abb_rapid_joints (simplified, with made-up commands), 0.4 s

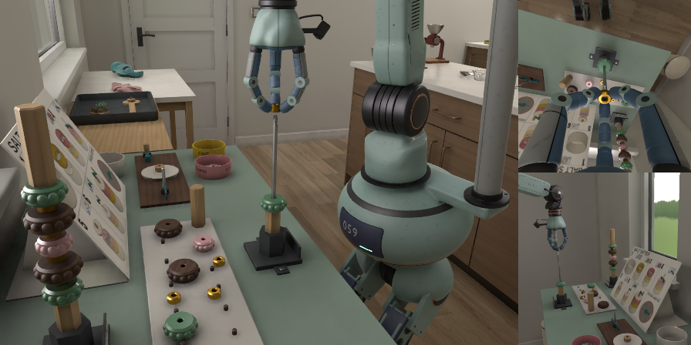R joints -13 -7 102 -2 75 -45, 356 79 297, 0 1 -100, 53 85 1, 16, tips 0 -16 146, 14 8 146, -14 8 146. Torso joints 234. Camera 765 679 460, -49 -79 -37, -85 53 1
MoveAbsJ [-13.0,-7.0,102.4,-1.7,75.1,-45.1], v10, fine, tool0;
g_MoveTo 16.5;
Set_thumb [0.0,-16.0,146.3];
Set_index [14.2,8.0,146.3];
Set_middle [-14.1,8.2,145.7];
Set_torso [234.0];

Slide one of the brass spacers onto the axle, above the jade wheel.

MoveAbsJ [-13.0,-6.8,103.6,-1.7,73.7,-45.0], v30, fine, tool0;
g_MoveTo 1.8;
Set_thumb [0.0,-8.2,143.0];
Set_index [4.0,2.5,141.1];
Set_middle [-4.9,2.9,140.9];
